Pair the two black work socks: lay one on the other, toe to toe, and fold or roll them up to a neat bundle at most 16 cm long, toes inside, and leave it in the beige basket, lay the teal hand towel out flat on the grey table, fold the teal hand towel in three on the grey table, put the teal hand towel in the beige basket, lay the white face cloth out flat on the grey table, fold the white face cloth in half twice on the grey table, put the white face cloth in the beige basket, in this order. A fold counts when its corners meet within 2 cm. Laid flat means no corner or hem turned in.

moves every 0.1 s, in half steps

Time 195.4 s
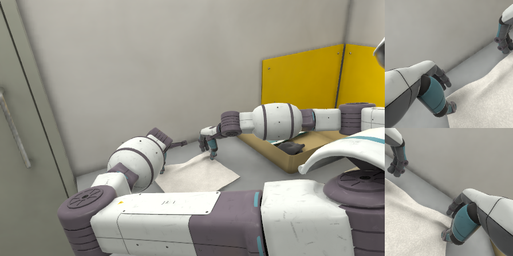C526 R506666527491598517454481587046t521525653i530591654m506591654e638615476 L452666502493598517536518409045t522475653i530409654m506409654e443601355

R493454514481500489500e471454510 L494454513479500492500
R493444514473500487500t500498500i500502500m500502500e462446510 L495442515472498489500t499502500i500498500m500498500
R491444513478506489500e461452507 L497442514477494489500
R495464511486510493500 L497462510486490493500
R496482505493508496500 L497482505m500499500
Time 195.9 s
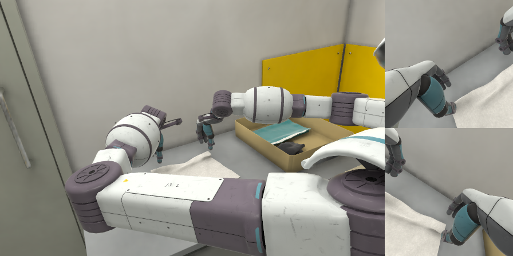C526 R505655530500600500457500590049t521523653i530593654m506593654e630605478 L451655504500600501541500409048t521476653i530407654m506407654e445593365

Lt500501500
hold
hold
hold
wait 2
R500502500 L500502500
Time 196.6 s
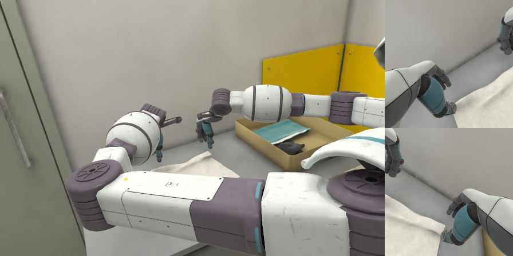C526 R504654530500600500458500591049t521523653i530593654m506593654e629604478 L451654505500600501542501409049t521477653i530407654m506407654e446592366

hold
hold
hold
R497512496493498496500 L499514497491496496500
R495524493486494493500 L497528492484494492500
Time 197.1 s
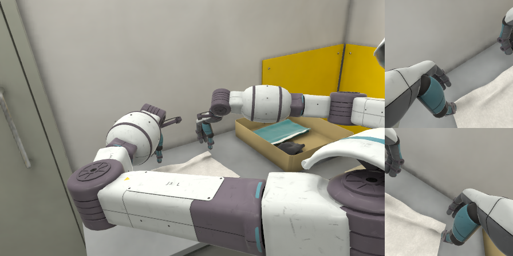C526 R504656529501600497457504590049t521523653i530593654m506593654e628604478 L451656504502600497543496410049t521477653i530407654m506407654e446592367

R491538491479492488500 L495546488477492489500e514500531
R491542491476490486500 L492552485475490488500
R495538482480492490500 L498544481480492490500
R504528478489496495500 L505532476489496495500
R511522474 L509522473
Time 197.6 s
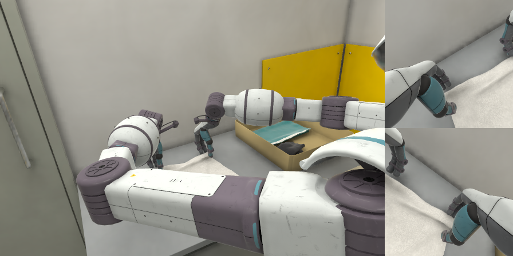C526 R504665524510598482453521586049t521523653i530593654m506593654e621607476 L451667499510598482547479414049t521477653i530407654m506407654e448594371

R513516473 L512518475
R512518475e519508503 L511518477
R510518480 L510518480
R506516487 L507516486
R504516491 L503514490498500499500
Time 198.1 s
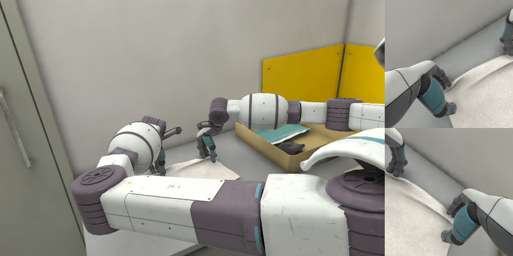C526 R506669520510598483453520586049t521523653i530593654m506593654e625609476 L453671494510598482547480414049t521477653i530407654m506407654e447596367

R497512505498500499500 L497508501
R491510518m500500501 L493504510
R485510526 L490504515
R483508530i501504501m499502501 L488504514
R484508532i501505501m499503501 L488502514i500499500
